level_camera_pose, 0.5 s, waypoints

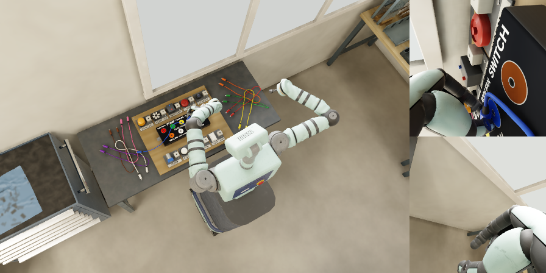R 603 1633 901, 25 97 -6, 20 0 98, 11, tips 13 23 104, 13 56 105, 5 37 63. L 35 1814 771, -48 69 -55, 76 1 -65, 0, tips 13 -30 104, 13 -49 106, 5 -37 58. Base. Camera 2694, 7 94 33, 100 -7 0
R651908475525597494520500598011t500500500i500500500m500500500 L509954443452569445576501435000t500500500i500500500m500500500 B500500500

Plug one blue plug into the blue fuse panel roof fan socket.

R651908475525597494520501598011 L509942443453569445576501435000t501491497i502513495m500500496
